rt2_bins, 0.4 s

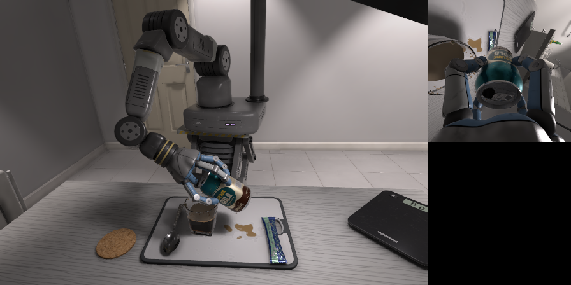R 419 138 139, -17 79 -58, 42 59 69, 58, tips 0 -37 123, 35 0 123, 0 35 123, -36 0 123. Camera 854 290 440, -87 -32 -38, -32 95 -6

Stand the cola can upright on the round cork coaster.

0 127 131 127 165 136 127 167 128 130 128 126 130 127 129 126 127 129 130 128
